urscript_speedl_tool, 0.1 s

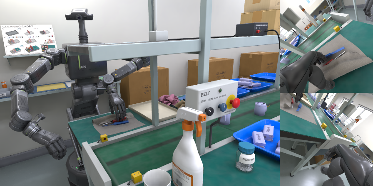R -392 488 764, 21 98 -4, 96 -21 -18, 26, tips 15 26 125, 21 67 125, 4 67 125, -13 68 121, -28 69 109. L -164 433 1064, 1 100 -1, -51 1 86, 75, tips 15 -2 124, 21 -92 125, 4 -91 125, -13 -92 121, -27 -94 108. Base. Camera 461, -1 27 96, 100 5 0

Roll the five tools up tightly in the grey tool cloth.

speedl(in_tool([0.000, 0.000, 0.000, 0.00, 0.00, 0.00]), a=5) # right
rq_move(187) # right
set_thumb([0.000, 0.000, 0.000]) # right
set_index([0.000, 0.000, 0.000]) # right
set_middle([0.000, 0.000, 0.000]) # right
set_ring([0.000, 0.000, 0.000]) # right
set_little([0.000, 0.000, 0.000]) # right
speedl(in_tool([-0.002, 0.002, 0.032, 0.00, 0.00, 0.00]), a=5) # left
rq_move(57) # left
set_thumb([0.000, 0.000, 0.000]) # left
set_index([0.000, 0.000, 0.000]) # left
set_middle([0.000, 0.000, 0.000]) # left
set_ring([0.000, 0.000, 0.000]) # left
set_little([0.000, 0.000, 0.000]) # left
set_base([0.000, 0.000, 0.00])
